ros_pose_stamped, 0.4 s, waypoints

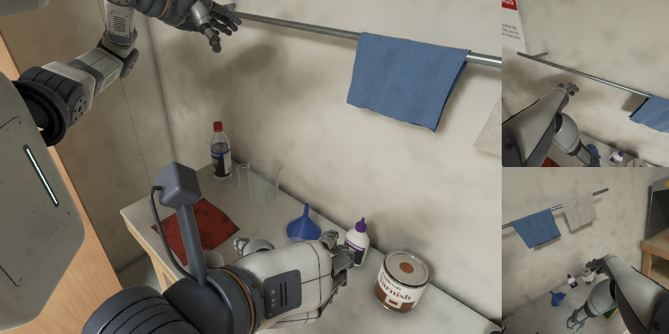R 437 -24 1356, 0 80 -59, 100 3 3, 96, tips 15 -12 123, 21 106 124, 4 106 125, -13 107 122, -28 104 102. L 346 379 1502, 74 -8 -67, -15 -99 -5, 96, tips 15 36 106, 21 -130 107, 4 -130 109, -13 -131 105, -30 -124 84. Camera 408 -276 1659, -4 80 -59, 100 3 -2
right_pose: {position: {x: 0.4368, y: -0.0241, z: 1.3563}, orientation: {x: -0.616, y: -0.646, z: -0.325, w: 0.312}}
right_gripper: {position: 0.0960}
right_thumb: {thumb_x: 0.0149, thumb_y: -0.0120, thumb_z: 0.1231}
right_index: {index_x: 0.0211, index_y: 0.1056, index_z: 0.1242}
right_middle: {middle_x: 0.0039, middle_y: 0.1063, middle_z: 0.1253}
right_ring: {ring_x: -0.0125, ring_y: 0.1067, ring_z: 0.1216}
right_little: {little_x: -0.0281, little_y: 0.1043, little_z: 0.1022}
left_pose: {position: {x: 0.3463, y: 0.3788, z: 1.5016}, orientation: {x: 0.911, y: -0.079, z: 0.405, w: 0.007}}
left_gripper: {position: 0.0960}
left_thumb: {thumb_x: 0.0148, thumb_y: 0.0361, thumb_z: 0.1062}
left_index: {index_x: 0.0211, index_y: -0.1297, index_z: 0.1071}
left_middle: {middle_x: 0.0038, middle_y: -0.1302, middle_z: 0.1086}
left_ring: {ring_x: -0.0127, ring_y: -0.1307, ring_z: 0.1050}
left_little: {little_x: -0.0304, little_y: -0.1242, little_z: 0.0844}

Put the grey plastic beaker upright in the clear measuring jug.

left_pose: {position: {x: 0.4466, y: 0.3347, z: 1.4103}, orientation: {x: 0.855, y: -0.271, z: 0.427, w: 0.117}}
left_thumb: {thumb_x: 0.0150, thumb_y: 0.0359, thumb_z: 0.1061}
left_index: {index_x: 0.0210, index_y: -0.1298, index_z: 0.1070}
left_middle: {middle_x: 0.0039, middle_y: -0.1304, middle_z: 0.1085}
left_ring: {ring_x: -0.0126, ring_y: -0.1310, ring_z: 0.1048}
left_little: {little_x: -0.0305, little_y: -0.1256, little_z: 0.0837}
